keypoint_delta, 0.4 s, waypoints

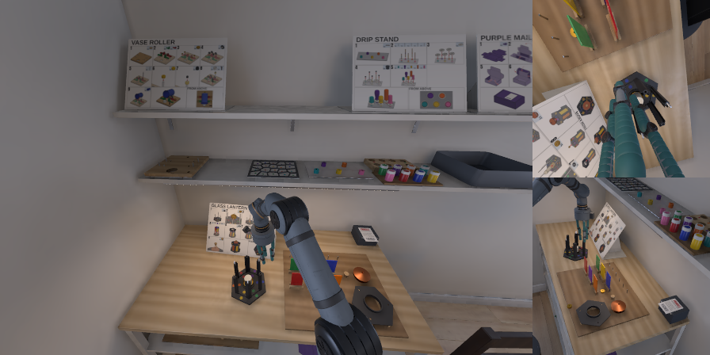R 4 741 577, 11 99 1, 33 -2 -94, 34. Base. Camera 918, 0 47 88, 100 0 0

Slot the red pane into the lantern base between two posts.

R555510491468501477512499519 B500500500
